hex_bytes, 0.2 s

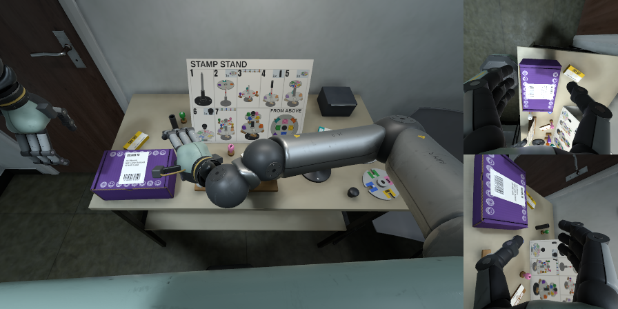R -142 450 315, -58 48 66, -2 -82 57, 59, tips 0 -40 145, 23 37 147, 0 37 147, -23 37 147. L -437 439 331, -1 100 3, -1 -3 100, 90, tips 0 54 145, 23 -53 146, 0 -53 147, -23 -54 146. Base. Head -3 56. Camera 670, 0 83 56, 100 0 0

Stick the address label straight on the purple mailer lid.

done
